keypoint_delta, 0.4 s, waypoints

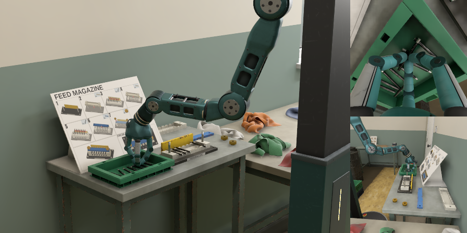R -133 680 1869, -4 100 2, 85 4 -52, 3, tips 0 -12 151, 8 4 150, -8 4 150. Base. Camera 707, 0 27 96, 100 0 0

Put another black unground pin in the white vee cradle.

R500491500504501497496500502t500504498i497498499m503498499 B500500500
